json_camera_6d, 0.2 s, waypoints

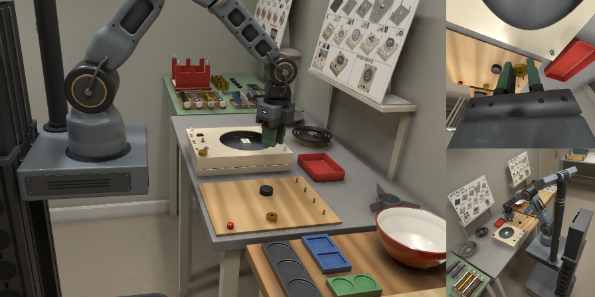R 132 -24 1061, -5 92 39, 70 -25 67, 24. Base. Camera 501, 5 -92 -40
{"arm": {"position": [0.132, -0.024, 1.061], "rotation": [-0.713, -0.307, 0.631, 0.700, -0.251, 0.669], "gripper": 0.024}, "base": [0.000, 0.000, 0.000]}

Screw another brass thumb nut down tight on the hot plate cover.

{"arm": {"position": [0.154, -0.031, 1.082], "rotation": [-0.942, -0.170, 0.290, 0.333, -0.365, 0.869], "gripper": 0.000}, "base": [0.000, 0.000, 0.001]}
